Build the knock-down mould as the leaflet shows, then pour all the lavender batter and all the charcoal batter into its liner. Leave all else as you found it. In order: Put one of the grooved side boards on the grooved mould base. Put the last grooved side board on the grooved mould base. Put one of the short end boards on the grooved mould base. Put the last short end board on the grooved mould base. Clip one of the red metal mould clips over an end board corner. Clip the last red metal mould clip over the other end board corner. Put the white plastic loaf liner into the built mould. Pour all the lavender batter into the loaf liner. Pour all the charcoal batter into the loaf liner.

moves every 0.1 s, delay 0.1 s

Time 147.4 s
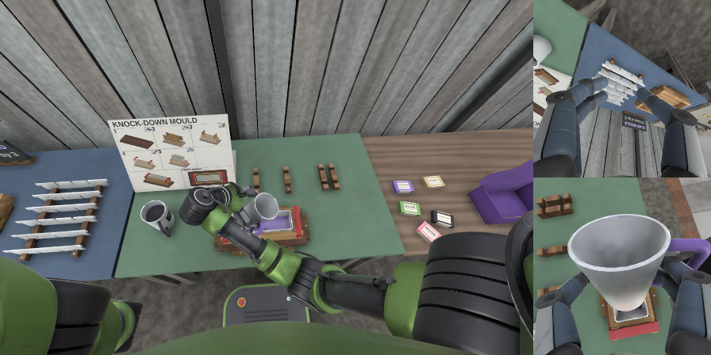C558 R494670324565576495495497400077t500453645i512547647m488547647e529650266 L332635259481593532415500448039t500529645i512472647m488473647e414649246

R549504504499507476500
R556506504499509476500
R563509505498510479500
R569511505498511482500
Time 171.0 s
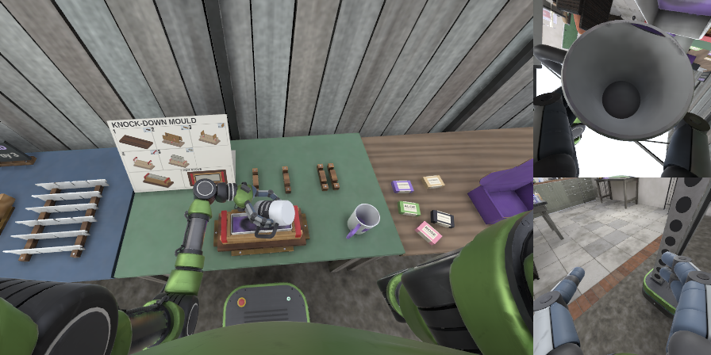C558 R646687233443535425421500561107t500437645i512561647m488561647e584649260 L508670321585517450545528585075t500548645i512455646m488456646e444654248

L514507495507500525500
L514507495508500525500
L513506495508500524500
L513506495507500524500
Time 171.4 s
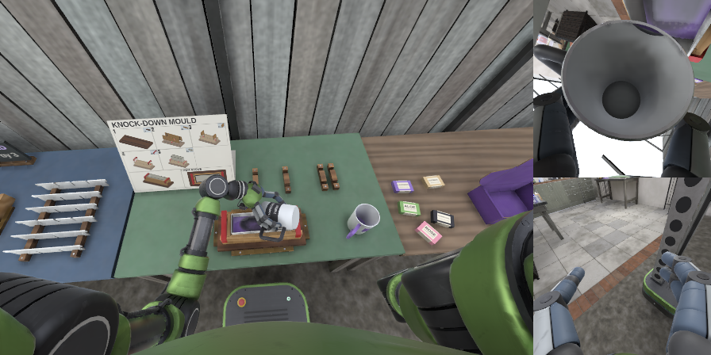C558 R646687233443535425421500561107t500437645i512561647m488561647e584649260 L513673320576543452537532587075t500548645i512455646m488456646e444654248

L512505495507499524500
L512505495507499525500
L511504496508500525500
L510502496507500525500
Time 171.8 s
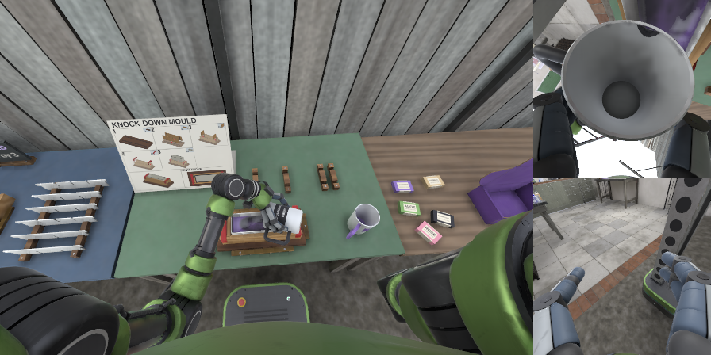C558 R646687233443535425421500561107t500437645i512561647m488561647e583649260 L516676319564563456529534590075t500548645i512455646m488456646e445654249

L507500497507500525500
L503498497507499525500
L497495499506499525500
L491492500506498525500
